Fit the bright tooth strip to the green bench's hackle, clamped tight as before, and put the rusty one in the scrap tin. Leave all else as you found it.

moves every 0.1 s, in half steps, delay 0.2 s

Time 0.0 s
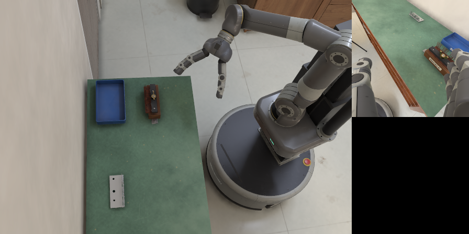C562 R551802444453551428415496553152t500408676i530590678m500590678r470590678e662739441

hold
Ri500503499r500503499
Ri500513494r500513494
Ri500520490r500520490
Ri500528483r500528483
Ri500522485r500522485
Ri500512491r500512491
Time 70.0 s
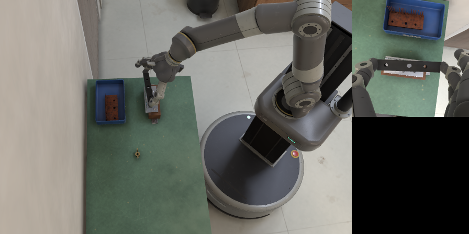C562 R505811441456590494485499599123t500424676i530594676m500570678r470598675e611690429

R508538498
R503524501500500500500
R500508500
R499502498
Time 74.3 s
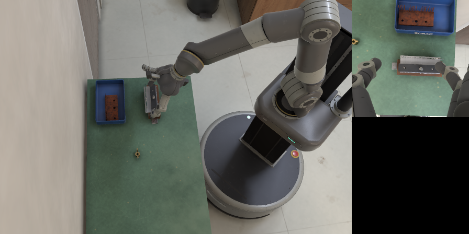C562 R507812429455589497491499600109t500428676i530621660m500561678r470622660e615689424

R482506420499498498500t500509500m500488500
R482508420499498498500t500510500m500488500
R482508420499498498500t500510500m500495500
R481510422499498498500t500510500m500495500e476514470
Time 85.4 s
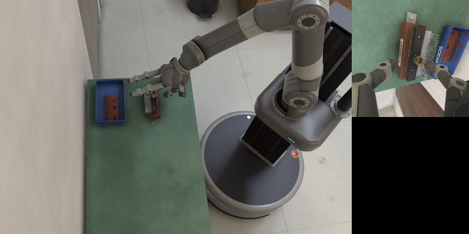C562 R514824443457590492412456482058t500461676i530625657m500542679r470625657e612690436

R529502503m500494499
R529500494m500493499
R527500486m500492499
R521502480m500491499
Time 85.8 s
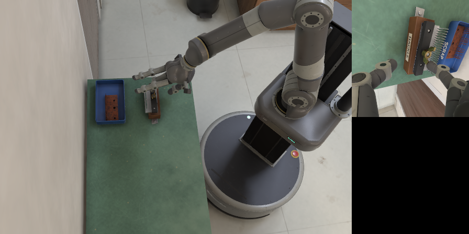C562 R519824446456590492412456483060t500461676i530625657m500544679r470625657e615689437

R513502473m500490499
R505502470m500492499
R496500471
R486500473
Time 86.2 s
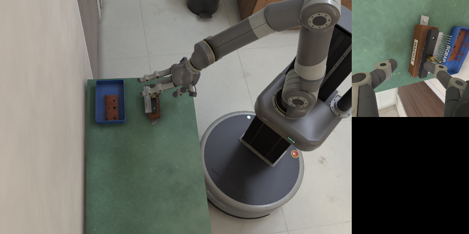C562 R523824442456590492412455483053t500461676i530625657m500537678r470625657e619688435

R478500480m500502500
R475500486m500504501
R472500494m500506501
R471500504m500507501
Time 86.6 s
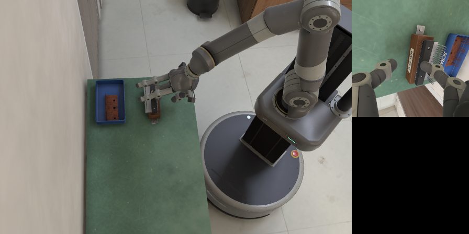C562 R521824437456590492412456483047t500461676i530625657m500531677r470625657e617689434

R473502514m500509501
R477500521500500500500m500509502
R485500528m500509502
R493500530m500507501
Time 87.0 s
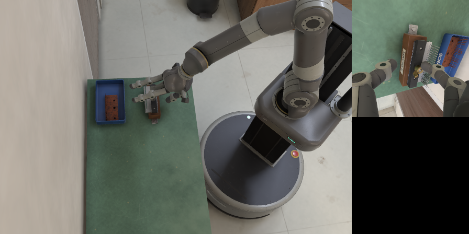C562 R515824437457590491412456482049t500461676i530625657m500533677r470625657e613690434

R504500529
R511498530
R519500524m500499500
R526500516m500497500
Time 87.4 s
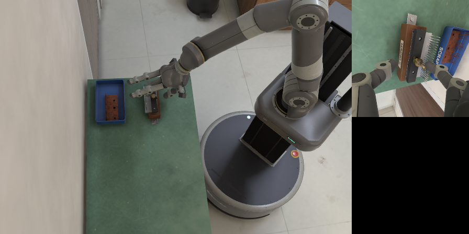C562 R514824442457590491412456482058t500461676i530625657m500542679r470625657e611691436

R530502507m500494499
R529502499m500493499
R526500489m500491499
R521500480m500490499
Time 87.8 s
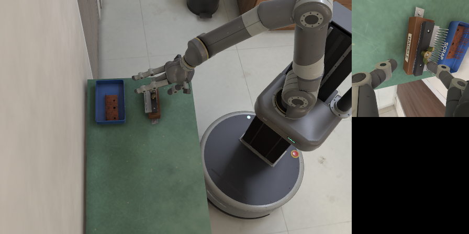C562 R519824446457590491412456482061t500461676i530625657m500545679r470625657e615690437

R516502474m500490499
R508502471m500492499
R498500470
R490500471
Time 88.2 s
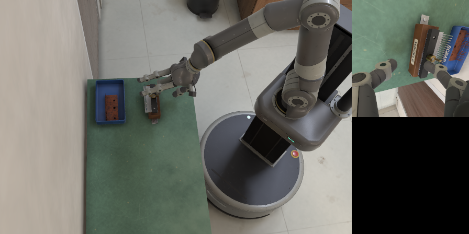C562 R523824443456590492412456483053t500461676i530625657m500537678r470625657e618689435

R481500480m500501500
R476500488m500503501
R483500493m500505501
Rm500506501
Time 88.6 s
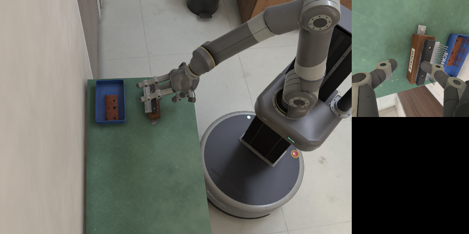C562 R522824437457590492412456483047t500461676i530625657m500531677r470625657e617689434

Rm500507501
Rm500508501
R496500500m500509501
R487500500m500509502
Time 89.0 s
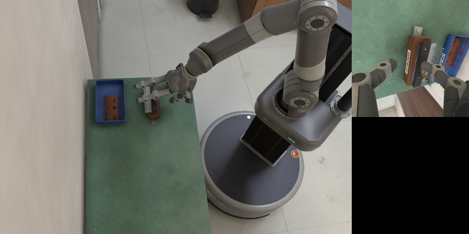C562 R520824436457590492412456483049t500461676i530625657m500532677r470625657e616689434

R476500501m500509502
R473500509m500509502
R476500519m500507501
R484500526
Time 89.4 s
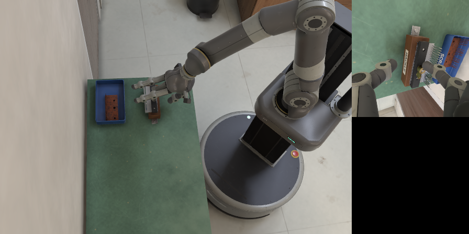C562 R517824436457590491412456482053t500461676i530625657m500537678r470625657e614690434

R492500529
R501500529m500502500
R507502528
R516502523m500499500
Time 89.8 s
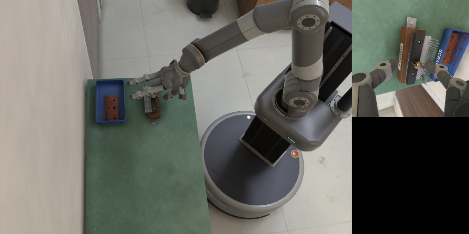C562 R514824441457590491412456482057t500461676i530625657m500541679r470625657e611691436

R524500517m500497499
R528500511m500495499
R530500501m500493499
R529502490m500492499
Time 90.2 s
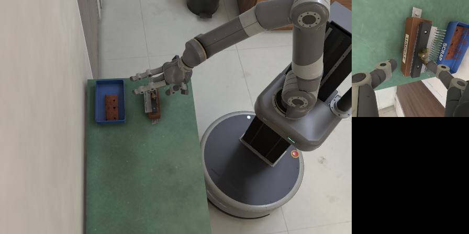C562 R517824446457590491412456482061t500461676i530625657m500545679r470625657e613690437

R525502483m500490499
R518502478m500490499
R511500472m500491499
R501500470
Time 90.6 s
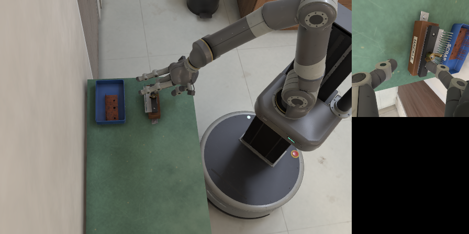C562 R522824444456590492412456483058t500461676i530625657m500541678r470625657e617689436

R492500471
R483502475m500501500
R478502482m500503500
R473502491m500504501
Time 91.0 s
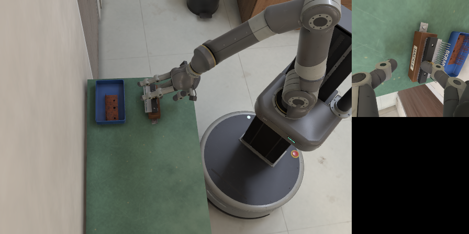C562 R523824438457590492412456483048t500461676i530625657m500532677r470625657e618688434

R470502498m500506501
R472502507m500507501
R474500515m500508502
R480500523m500508502
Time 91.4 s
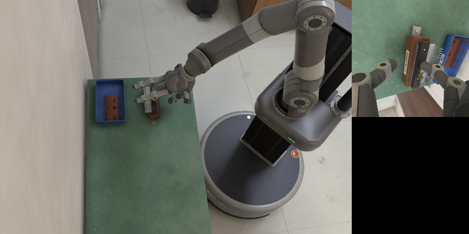C562 R518825436457590492412456483047t500461676i530625657m500531677r470625657e614690434

R488500529m500508501
R498500532
R506500530
R509500522
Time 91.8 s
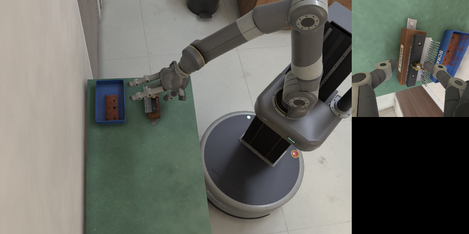C562 R514825440457590491412456482055t500461676i530625657m500538678r470625657e610691436

R512500514m500499500
R510500506m500497500
Rm500495500
Rm500493499
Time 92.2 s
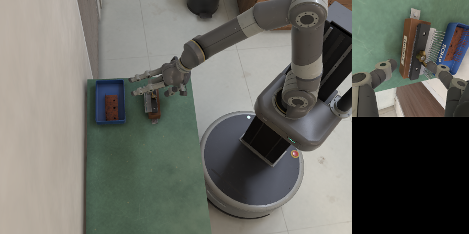C562 R515825444457590491412456482060t500461676i530625657m500544679r470625657e611691438

Rm500492499
Rm500491499
R505500504m500490499
R508500507m500489499
R513500507m500489498
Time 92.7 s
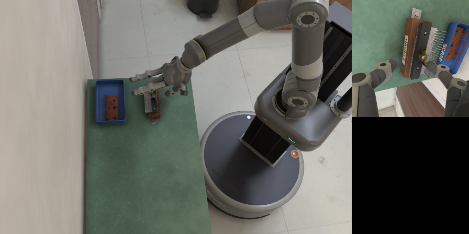C562 R515825445457590492412456482060t500461676i530625657m500543679r470625657e612691438

R512500505m500489498
R513500503m500488498
R513500503m500488498
R513500500
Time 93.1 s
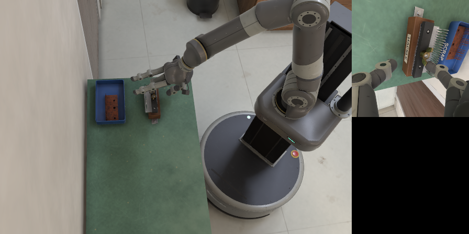C562 R517825446457590492412456482057t500461676i530625657m500541679r470625657e613690438

R515500499
R514500497
R513500495m500490498
R512500494
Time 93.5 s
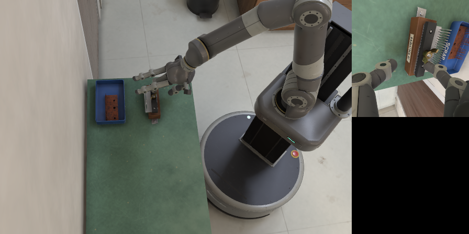C562 R519825446457590492412456483054t500461676i530625657m500538678r470625657e614690438

R514500493
Rm500489497
Rm500488497
R508500494m500487497
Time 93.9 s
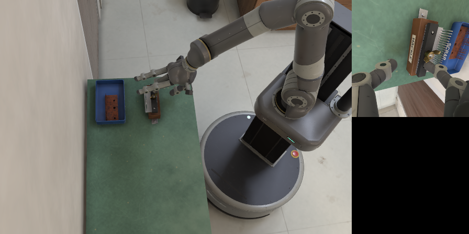C562 R520825446457590492412456483056t500461676i530625657m500540679r470625657e615689437

hold
R506496495t500495500m500491497
R501478497t500486500m500500498
R500454500500500500500t500479500m500512498
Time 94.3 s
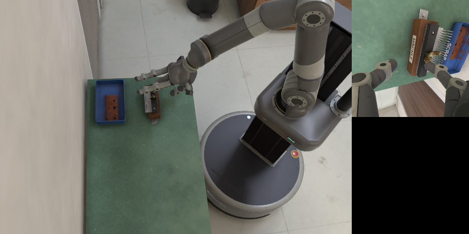C562 R520825446457590492412456483056t500461676i530625657m500540679r470625657e615689437

R509428495496512500500t500481500m500520500
R521418494492526502500m500519501
R538432487487542502500m500512501
R551452481483554502500
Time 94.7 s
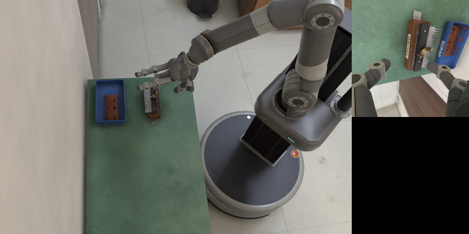C562 R521816445457590492411456487082t500444676i530625657m500549677r470625657e623687434

R555460481481560503500e593500457
R557462480480562506500e594506446
R548468484483552506500e577510449
R534476487487536505500
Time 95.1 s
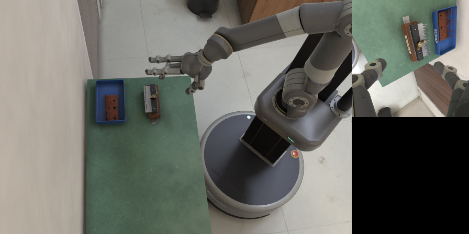C562 R531803442453588499415455527099t500438676i530625657m500560678r470625657e644686426

R519488493491522500500
hold
hold
R498500501
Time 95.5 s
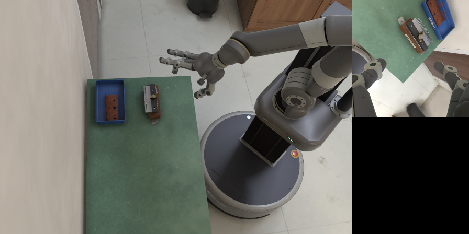C562 R539797439450586505430456556099t500438676i530625657m500560678r470625657e657688417

hold
hold
hold
hold
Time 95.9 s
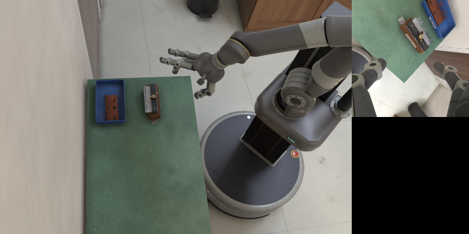C562 R539797439451587505429456556099t500438676i530625657m500560678r470625657e657688417

hold
hold
hold
hold
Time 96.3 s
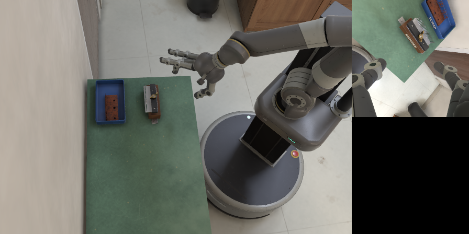C562 R539797439451587505429456556099t500438676i530625657m500560678r470625657e657688417

hold
hold
hold
hold
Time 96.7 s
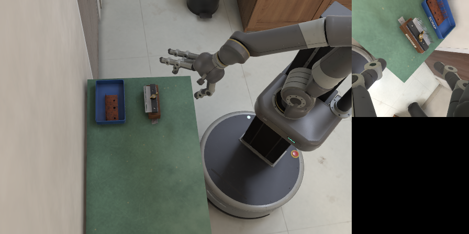C562 R539797439451587505429456556099t500438676i530625657m500560678r470625657e657688417

done
